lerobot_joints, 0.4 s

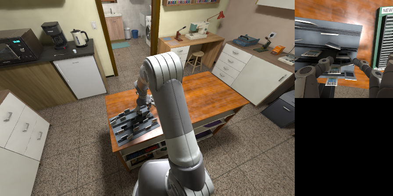R joints -22 35 -6 106 -11 45 66, 578 136 89, 2 -5 -100, 46 -88 6, 57, tips 0 -43 176, 30 125 156, 0 37 178, -30 125 156. Torso joints 763. Camera 20 151 832, 68 -5 -73, -7 -100 0
{"j1.pos": -21.5, "j2.pos": 34.9, "j3.pos": -6.4, "j4.pos": 106.0, "j5.pos": -10.9, "j6.pos": 45.0, "j7.pos": 66.2, "grip.pos": 37, "thumb_x.pos": 0.0, "thumb_y.pos": -43.4, "thumb_z.pos": 175.7, "index_x.pos": 30.3, "index_y.pos": 125.3, "index_z.pos": 156.4, "middle_x.pos": 0.0, "middle_y.pos": 37.0, "middle_z.pos": 177.6, "ring_x.pos": -30.3, "ring_y.pos": 125.3, "ring_z.pos": 156.4, "t1.pos": 762.9}

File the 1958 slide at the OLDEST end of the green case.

{"j1.pos": -21.6, "j2.pos": 35.4, "j3.pos": -6.4, "j4.pos": 106.2, "j5.pos": -10.6, "j6.pos": 44.3, "j7.pos": 66.4, "grip.pos": 37, "thumb_x.pos": 0.0, "thumb_y.pos": -41.4, "thumb_z.pos": 175.7, "index_x.pos": 30.3, "index_y.pos": 125.6, "index_z.pos": 156.9, "middle_x.pos": 0.0, "middle_y.pos": 39.1, "middle_z.pos": 177.7, "ring_x.pos": -30.3, "ring_y.pos": 125.6, "ring_z.pos": 156.9, "t1.pos": 762.9}
